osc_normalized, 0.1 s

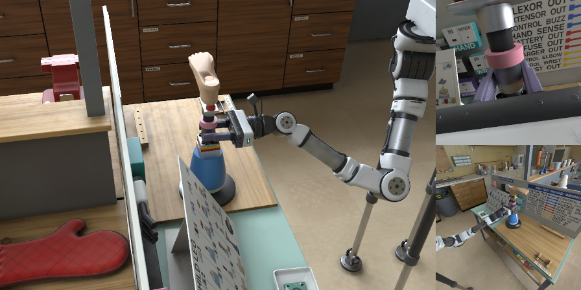R 867 60 1030, 100 1 3, 0 -100 4, 40. Base. Camera 1108 1153 1865, -19 -76 -62, -97 22 3

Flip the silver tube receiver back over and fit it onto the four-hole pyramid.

[-0.002, 0.000, 0.006, 0.000, 0.000, 0.000, 1.00, 0.000, 0.000, 0.000]
